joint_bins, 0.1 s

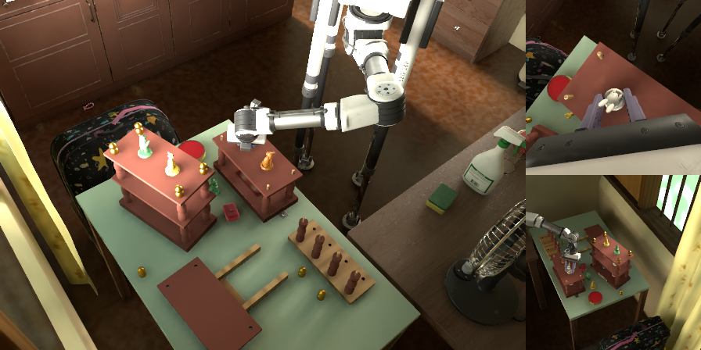R joints -24 101 103 104 -128 -75 -85, 587 -248 161, -45 -14 -88, -28 96 -1, 36. Torso joints 664. Base. Camera 1531 67 1276, -59 -16 -79, -33 94 5

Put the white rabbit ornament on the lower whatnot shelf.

128 128 128 128 128 128 128 128 128 128 128 128
